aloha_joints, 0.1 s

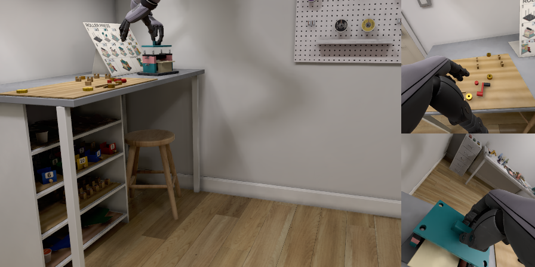R joints -44 30 128 54 -99 -119, 67 -302 970, 0 1 -100, -73 68 0, 11, tips 14 33 124, 21 59 126, 5 59 125, -12 42 56, -28 40 51. L joints -55 14 135 38 -46 -8, 159 198 1003, -11 -40 -91, -98 21 3, 96, tips 15 12 123, 26 -105 124, 5 -106 125, -16 -106 122, -40 -102 103. Torso joints 767. Base. Camera 168 1822 998, -15 -96 -24, -99 16 -1
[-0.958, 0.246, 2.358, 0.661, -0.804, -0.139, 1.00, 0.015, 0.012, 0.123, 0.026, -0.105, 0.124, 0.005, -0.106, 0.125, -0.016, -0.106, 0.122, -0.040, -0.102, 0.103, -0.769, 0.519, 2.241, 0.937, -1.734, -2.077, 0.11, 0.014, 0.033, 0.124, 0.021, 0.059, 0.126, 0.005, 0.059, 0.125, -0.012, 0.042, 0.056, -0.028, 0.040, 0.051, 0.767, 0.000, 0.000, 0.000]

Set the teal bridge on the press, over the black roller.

[-0.959, 0.245, 2.357, 0.663, -0.804, -0.141, 1.00, 0.015, 0.012, 0.123, 0.026, -0.105, 0.124, 0.005, -0.106, 0.125, -0.016, -0.106, 0.122, -0.040, -0.102, 0.103, -0.770, 0.522, 2.244, 0.938, -1.735, -2.074, 0.00, 0.018, 0.061, 0.112, 0.020, 0.042, 0.119, 0.005, 0.047, 0.119, -0.011, 0.041, 0.057, -0.027, 0.039, 0.052, 0.767, 0.000, 0.001, 0.003]
